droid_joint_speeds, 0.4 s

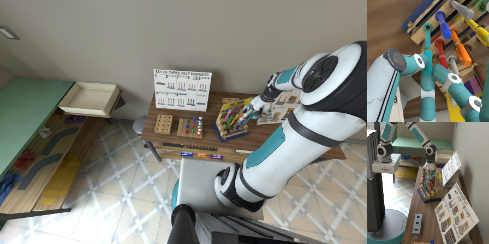R joints 23 14 118 0 48 -37, 474 -177 218, -1 0 -100, 97 25 -1, 7, tips 0 -12 146, 89 -29 145, 7 9 146, -7 9 146, -96 -31 142. Torso joints 693. Base. Camera 9 193 844, 51 5 -86, 10 -99 0

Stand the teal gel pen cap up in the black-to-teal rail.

[0.00, 0.02, 0.01, 0.00, -0.03, 0.01, 1.00, 0.000, 0.000, 0.000, 0.000, 0.000, 0.000, 0.000, 0.000, 0.000, 0.000, 0.000, 0.000, 0.000, 0.000, 0.000, 0.000, 0.000, 0.000, 0.000]
